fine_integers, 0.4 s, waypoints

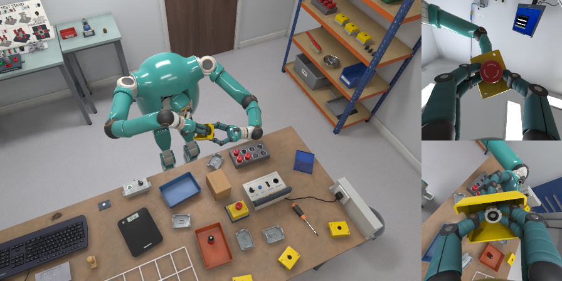R 507 12 438, 6 70 -72, 68 50 54, 19, tips 0 -18 144, 12 18 146, -12 18 146. L 513 47 411, -20 -96 22, 96 -24 -15, 33, tips 0 25 145, 12 -25 147, -12 -24 147. Base. Camera 1306 -321 1564, -53 25 -81, 41 91 1
50650,1179,43841,-10262,-25188,-10584,1871,0,-1786,14423,1152,1811,14584,-1151,1779,14587,51288,4737,41106,11284,10672,-15901,3278,0,2519,14533,1152,-2535,14655,-1151,-2402,14657,0,0,0

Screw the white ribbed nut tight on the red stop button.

50668,1131,43950,-10293,-25165,-10584,401,0,1788,12288,1151,-1234,13086,-1152,-1224,13089,51236,4659,40826,6252,12565,-22276,5213,0,3519,14532,1152,-3435,14655,-1151,-3402,14657,8,-10,0
